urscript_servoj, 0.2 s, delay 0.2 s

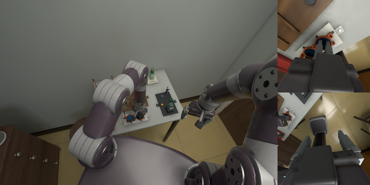R joints -6 5 27 124 0 24 6, 328 -163 312, 0 0 -100, 0 -100 0, 94. L joints -10 61 34 84 -9 1 -1, 390 128 31, 1 0 -100, -34 -94 0, 13. Torso joints 891. Base. Camera 6 19 934, 53 16 -83, 29 -96 0
servoj([-0.0984, 0.0954, 0.4634, 2.1628, -0.0003, 0.4213, 0.0985]) # right
rq_move(0) # right
servoj([-0.1832, 1.0581, 0.5993, 1.4598, -0.1553, 0.0191, -0.0094]) # left
rq_move(220) # left
set_torso([0.891])
set_base([0.000, 0.000, 0.0000])

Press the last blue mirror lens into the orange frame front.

servoj([-0.0992, 0.0888, 0.4613, 2.1674, -0.0008, 0.4242, 0.0997]) # right
servoj([-0.1546, 1.0055, 0.5693, 1.5219, -0.1382, 0.0374, -0.0421]) # left
set_base([0.000, 0.000, -0.0001])
